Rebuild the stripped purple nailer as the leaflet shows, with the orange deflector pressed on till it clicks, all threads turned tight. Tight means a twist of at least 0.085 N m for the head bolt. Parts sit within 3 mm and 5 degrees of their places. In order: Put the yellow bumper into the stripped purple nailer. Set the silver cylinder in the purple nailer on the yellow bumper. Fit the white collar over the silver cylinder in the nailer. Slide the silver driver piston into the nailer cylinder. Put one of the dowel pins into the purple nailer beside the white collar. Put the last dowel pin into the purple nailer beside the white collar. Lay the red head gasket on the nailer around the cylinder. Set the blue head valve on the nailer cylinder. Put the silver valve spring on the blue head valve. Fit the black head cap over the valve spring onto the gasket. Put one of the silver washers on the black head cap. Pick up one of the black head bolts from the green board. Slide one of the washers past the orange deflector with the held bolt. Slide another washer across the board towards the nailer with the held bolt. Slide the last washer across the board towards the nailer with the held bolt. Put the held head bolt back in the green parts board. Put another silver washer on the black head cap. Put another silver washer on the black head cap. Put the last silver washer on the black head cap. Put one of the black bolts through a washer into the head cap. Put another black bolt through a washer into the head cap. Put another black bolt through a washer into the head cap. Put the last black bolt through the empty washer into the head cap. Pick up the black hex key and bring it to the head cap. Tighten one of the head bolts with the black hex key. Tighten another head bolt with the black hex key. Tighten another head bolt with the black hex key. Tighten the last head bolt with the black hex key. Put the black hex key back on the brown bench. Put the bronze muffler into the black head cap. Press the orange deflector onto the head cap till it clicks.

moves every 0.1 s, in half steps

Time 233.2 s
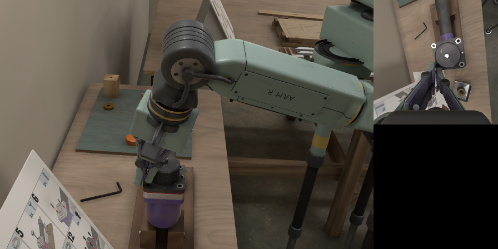C532 R492614399479595522595526480001e590583399

hold
hold
R501506503
R501514503
R502516501499500502500
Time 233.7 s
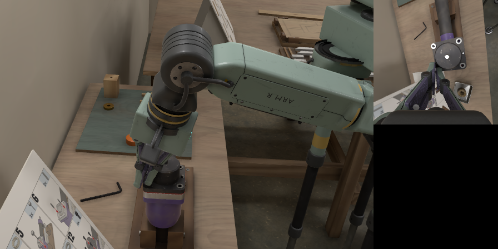C532 R492616400479595522594526480001e590584399

R501512498
R500510500
R500508500500500500510
hold
hold
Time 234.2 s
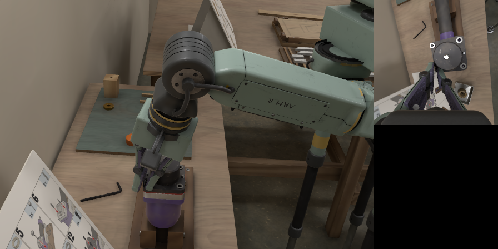C532 R492618399478595522594526480007e591585399

hold
hold
R500504500501500498492
hold
hold
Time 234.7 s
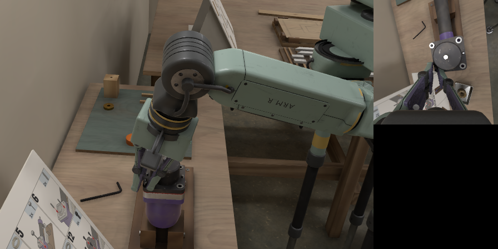C532 R492618399479595522594526480011e591585399

hold
hold
hold
R503502499
R504500500
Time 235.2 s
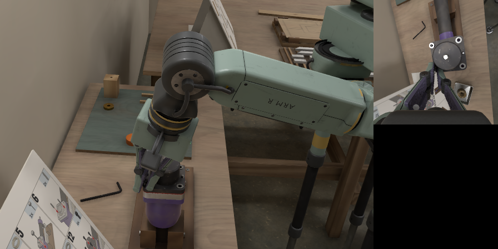C532 R492618399479595522594526480006e591585399

R504500500
R503500499500500500507
R500498500
R500496500
R502494501
